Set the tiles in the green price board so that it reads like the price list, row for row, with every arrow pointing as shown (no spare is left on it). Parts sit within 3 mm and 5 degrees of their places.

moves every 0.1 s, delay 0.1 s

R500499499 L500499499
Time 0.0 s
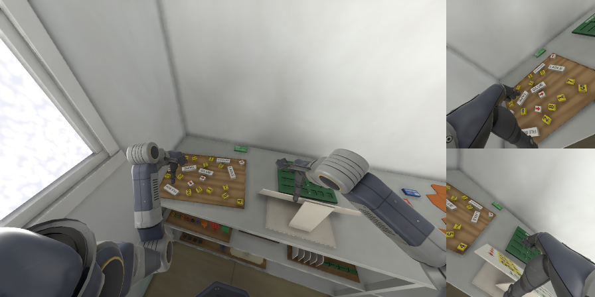C543 R564611326500600500524500597096t515488623i521606624m504606625r487607622l472604602e616593260 L454631357500600500476500403096t515512623i521394624m504394625r487393622l472396602e451634280 E514542

L501501491500501500500
R500498499 L503503479501503500500
R499495498 L506505467501505500500
R499493498 L508508458500507500500
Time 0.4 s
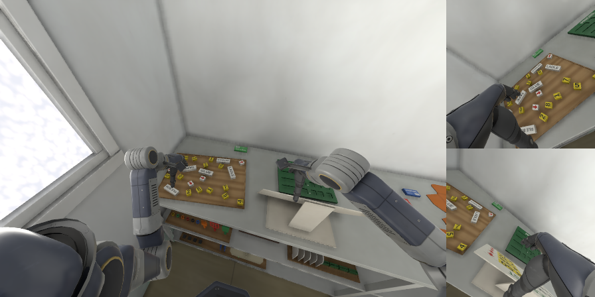C543 R564611326500600500524500597096t515488623i521606624m504606625r487607622l472604602e616593260 L455632351500600501473501404096t515512623i521394624m504394625r487393622l472396602e451635276 E514542

R500492499 L510511451499509500500
R500490499 L511513447499509500500
R499490499 L512513446500509500500
R499490499 L512513446500510500500
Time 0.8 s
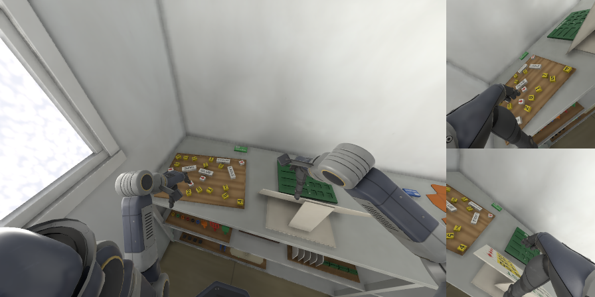C543 R564607326500600500524500597096t515488623i521606624m504606625r487607622l472604602e616592262 L459637330500600500461500408096t515512623i521394624m504394625r487393622l472396602e453639257 E514542

R500490499 L511512449499510500500
R500491499 L510512452499508499500
R500493500 L508510460499507499500
R499496499 L506507469499506500500
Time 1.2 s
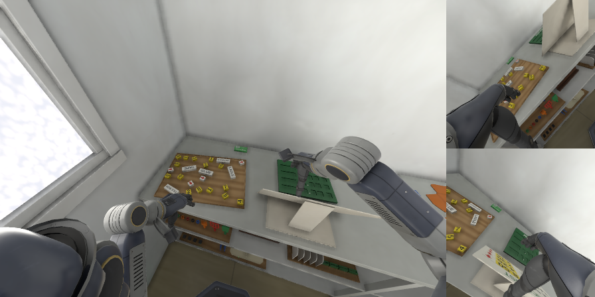C543 R564603327500600500524500597096t515488623i521606624m504606625r487607622l472604602e616589264 L464642309500600500449500414096t515512623i521394624m504394625r487393622l472396602e458635229 E514542

R499498499 L504505480
L501502492500501500500
hold
L499500500
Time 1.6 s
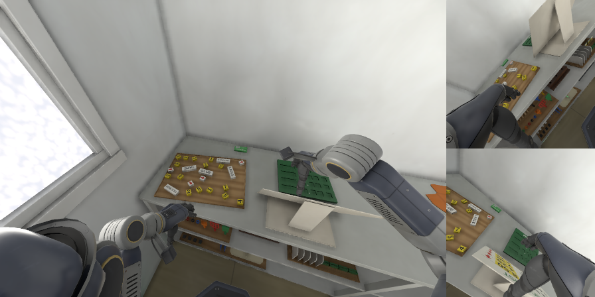C542 R564603327500600500524500597096t515488623i521606624m504606625r487607622l472604602e616589265 L466643302500600500445500416096t515512623i521394624m504394625r487393622l472396602e460629216 E514542

hold
hold
R499499498 L499500498
R499499498 L499500497
R499499498 L499500498
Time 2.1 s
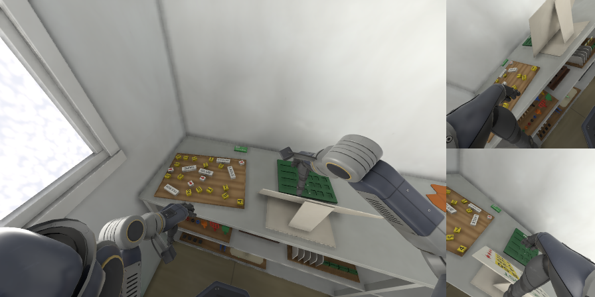C543 R564603327500600500524500597096t515488623i521606624m504606625r487607622l472604602e616589265 L466643302500600500445500416096t515512623i521394624m504394625r487393622l472396602e460629216 E514542

hold
R499499499
R499499499
B500500501
B503501508
B507503520
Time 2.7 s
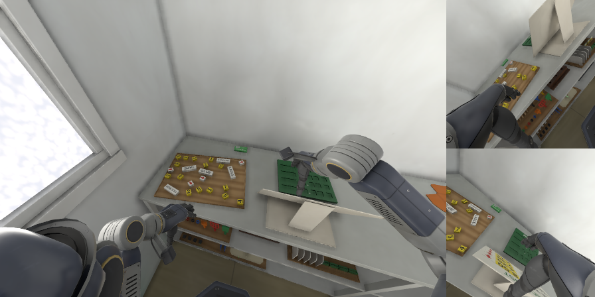C543 R564603326500600500524500597096t515488623i521606624m504606625r487607622l472604602e616589265 L465643302500600500445500416096t515512623i521394624m504394625r487393622l472396602e460628216 E514542

B512506533
B517508545
B521510555
B523511564
